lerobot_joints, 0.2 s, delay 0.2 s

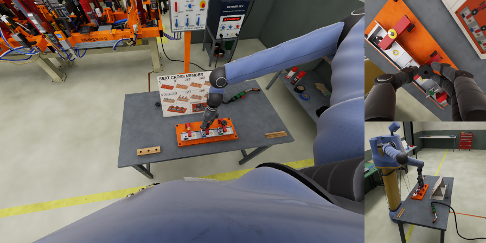R joints 93 45 -122 127 -64 -16 -147, 534 -233 104, 0 0 -100, 71 -71 0, 28, tips 0 -26 177, 15 23 179, -15 26 179. Torso joints 863. Base. Head -8 58. Camera 125 -17 844, 52 -7 -85, -14 -99 0
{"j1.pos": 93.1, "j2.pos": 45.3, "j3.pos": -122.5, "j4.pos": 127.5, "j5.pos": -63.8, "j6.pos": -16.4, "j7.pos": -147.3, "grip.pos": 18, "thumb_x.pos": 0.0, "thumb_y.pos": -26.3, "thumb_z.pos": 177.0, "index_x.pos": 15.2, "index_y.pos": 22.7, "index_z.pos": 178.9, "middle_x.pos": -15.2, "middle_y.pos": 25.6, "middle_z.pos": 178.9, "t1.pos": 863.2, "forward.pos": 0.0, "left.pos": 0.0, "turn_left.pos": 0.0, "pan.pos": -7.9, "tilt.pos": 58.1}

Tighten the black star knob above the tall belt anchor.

{"j1.pos": 92.3, "j2.pos": 45.8, "j3.pos": -120.9, "j4.pos": 127.6, "j5.pos": -65.1, "j6.pos": -16.5, "j7.pos": -105.0, "grip.pos": 6, "thumb_x.pos": 0.0, "thumb_y.pos": -4.9, "thumb_z.pos": 168.6, "index_x.pos": 15.2, "index_y.pos": 6.5, "index_z.pos": 172.2, "middle_x.pos": -15.2, "middle_y.pos": 5.7, "middle_z.pos": 171.7, "t1.pos": 860.7, "forward.pos": 0.0, "left.pos": 0.0, "turn_left.pos": 0.0, "pan.pos": -7.9, "tilt.pos": 58.0}
